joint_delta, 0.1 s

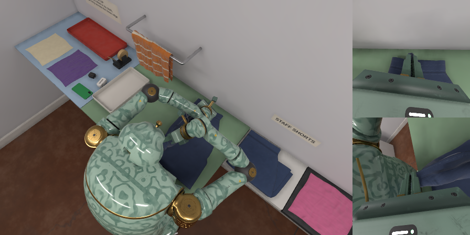R joints 92 24 -53 126 -91 94 0, 303 17 236, -42 60 -68, 83 -5 -55, 4. L joints 116 -2 -117 76 79 -90 104, 692 4 85, 77 23 -59, -4 -91 -42, 5. Torso joints 194. Base. Camera 17 -278 1129, 40 32 -86, 62 -79 -1

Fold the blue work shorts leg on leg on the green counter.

R501498499499500500501497 L500502500503498501501495 B499479500
